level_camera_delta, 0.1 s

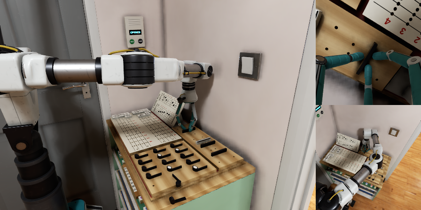R 129 431 833, 0 100 0, -41 0 91, 19, tips 0 -16 200, 14 8 199, -14 8 199. Base. Camera 1249, -2 34 94, 100 5 0

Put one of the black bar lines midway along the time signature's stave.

R500504500500500500501t500500499i500500500m500500500 B500500500
